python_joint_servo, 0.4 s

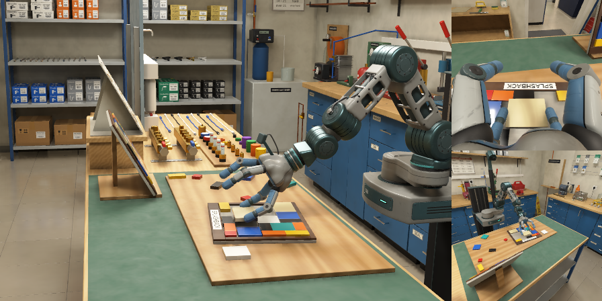R joints -84 73 29 114 18 -18 152, 648 175 97, 83 -14 -54, -49 -64 -59, 126, tips 0 -72 158, 72 0 158, 0 72 157, -73 0 157. Torso joints 577. Base. Camera 1061 1698 563, -24 -95 -22, -97 24 1
arm.servo_j([-1.469, 1.273, 0.500, 1.995, 0.317, -0.310, 2.655])
arm.gripper.move(0.126)
arm.move_thumb(0.000, -0.072, 0.158)
arm.move_index(0.072, 0.000, 0.158)
arm.move_middle(0.000, 0.072, 0.157)
arm.move_ring(-0.073, 0.000, 0.157)
torso.move(0.577)
base.move(0.000, 0.000, 0.000)

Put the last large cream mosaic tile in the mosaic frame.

arm.servo_j([-1.470, 1.270, 0.531, 1.994, 0.331, -0.335, 2.675])
arm.gripper.move(0.111)
arm.move_thumb(0.000, -0.073, 0.158)
arm.move_middle(0.000, 0.062, 0.159)
arm.move_ring(-0.062, 0.000, 0.158)
